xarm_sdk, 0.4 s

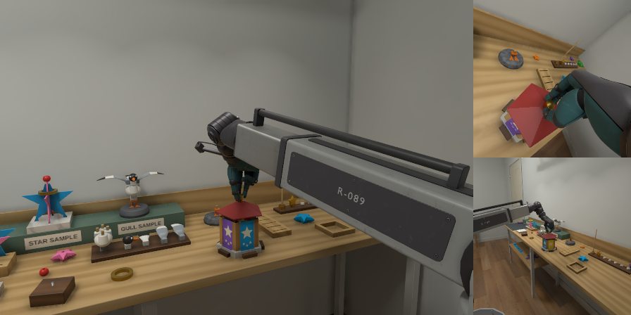R 715 -94 969, 0 0 -100, 46 -89 0, 14, tips 15 32 122, 24 60 122, 7 61 122, -8 29 64, -17 31 56. Base. Camera -6 426 1216, 81 -57 -15, -58 -81 -2
arm.set_servo_cartesian([714.7, -93.8, 969.0, -180.0, 0.1, 27.7])
arm.set_gripper_position(126)
arm.move_thumb(15.1, 31.6, 121.9)
arm.move_index(24.3, 59.5, 122.3)
arm.move_middle(6.5, 61.4, 122.4)
arm.move_ring(-7.7, 28.8, 64.0)
arm.move_little(-16.7, 31.0, 56.1)
base.move(0.0, 0.0, 0.0)

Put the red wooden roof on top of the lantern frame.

arm.set_servo_cartesian([715.8, -94.2, 967.5, -179.7, 0.5, 29.2])
arm.set_gripper_position(4)
arm.move_thumb(16.6, 41.8, 118.8)
arm.move_index(23.1, 54.1, 121.2)
arm.move_middle(6.2, 57.2, 121.0)
arm.move_ring(-8.0, 28.9, 62.7)
arm.move_little(-16.5, 31.0, 57.5)
base.move(-0.2, 0.2, 0.0)
